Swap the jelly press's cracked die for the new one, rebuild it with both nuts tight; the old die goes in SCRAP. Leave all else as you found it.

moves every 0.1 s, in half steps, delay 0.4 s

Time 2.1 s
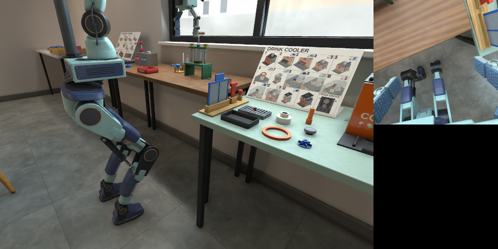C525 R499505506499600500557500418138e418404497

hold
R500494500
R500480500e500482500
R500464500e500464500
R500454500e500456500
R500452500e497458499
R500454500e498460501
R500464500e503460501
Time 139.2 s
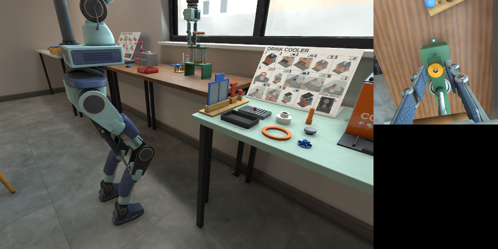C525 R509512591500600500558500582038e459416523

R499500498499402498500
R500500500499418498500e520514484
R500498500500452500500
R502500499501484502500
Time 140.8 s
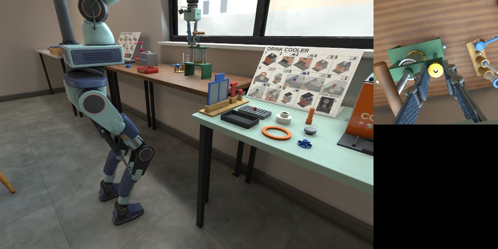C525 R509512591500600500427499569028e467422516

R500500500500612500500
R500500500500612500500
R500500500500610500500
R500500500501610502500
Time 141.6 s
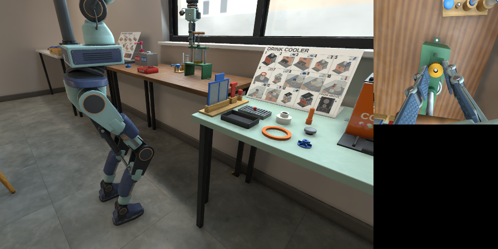C525 R509513591500600500545500590028e460416522

R501500502500612500500
R501500502501612502500
R501500502501610502500
R501500502501612502500
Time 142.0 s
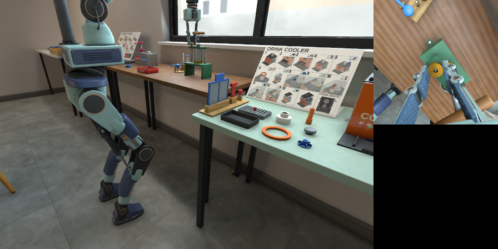C525 R509513591500600500596500528028e456414526

R501500502501612502500
R501500502501612502500
R501500502503610501500
R501500502502612499500
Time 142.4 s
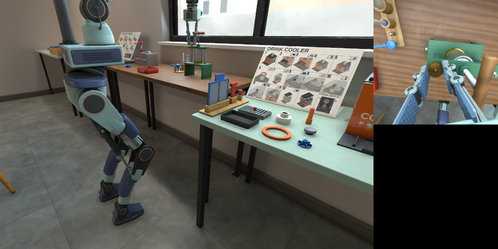C525 R509513591500600500585500447028e451413531

R501500502502612499500
R501500502502610499500
R501500502500610500500
R501500502503612501500
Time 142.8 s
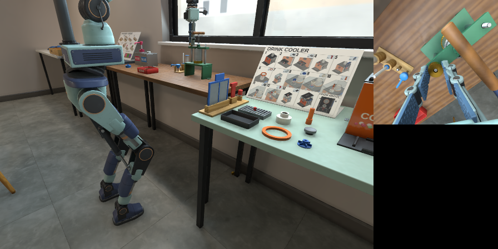C525 R509513591500600500518500402028e448413535

R501500502502612499500
R501500502500612500500e488504515
R501502502500610500500
R501502502500610500500
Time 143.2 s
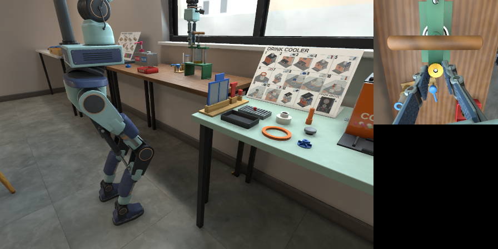C525 R509513591500600499439499421028e444413540

R501502502500610500500
R499502503500608500500
R499502503501600502500
R499502503501584502500
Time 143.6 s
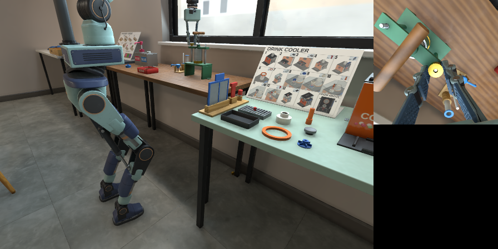C525 R509513591500600500400500492028e441414543

R499502503501550502500
hold
hold
hold
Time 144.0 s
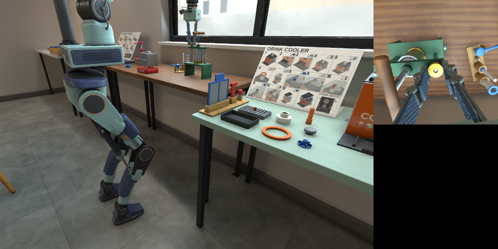C525 R509513591500600500424500565028e438415547

R499502503500500500510
hold
hold
R501500497501498502500
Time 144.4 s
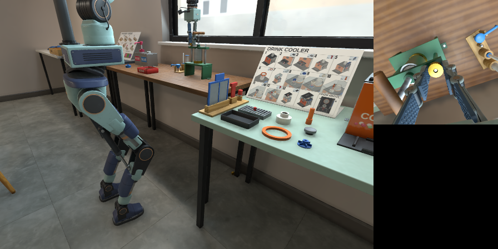C525 R509513591500600500441500581028e437416549

R501500497501480502500
R499500498500448500500
R500500500499420498500
R500500500500402500500
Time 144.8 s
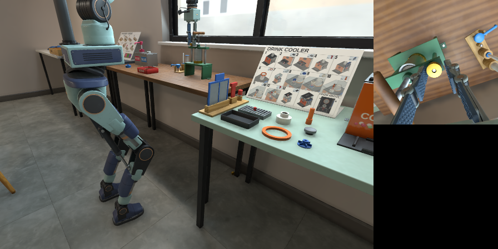C525 R509513591500600500441501581038e436416549

R500500500500392500500
R500500500502388499500
R500498500502388499500
R499500498500388500500
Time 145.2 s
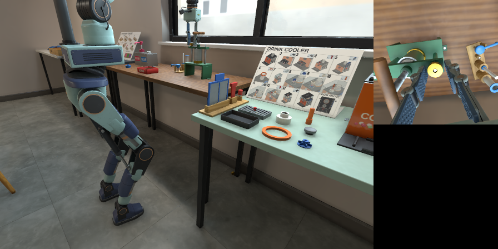C525 R509513591500600500417500555038e438415547

R500500500499388498500
R500500500499390498500
R499500498500390500500
R500500500500390500500
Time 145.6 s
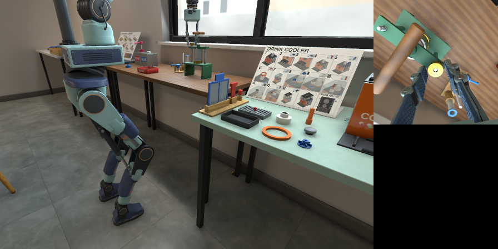C525 R509513591500600500403500477038e442414542

R500500500500390500500
R500500500500390500500
R501500497499388498500
R502500499499390498500
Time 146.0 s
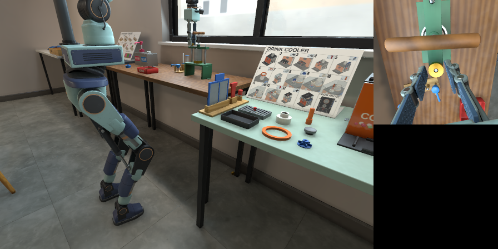C525 R509513591500600500452500412038e445413538

R500500500500388500500
R500500500498388501500
R500500500499388498500
R500500500499390498500
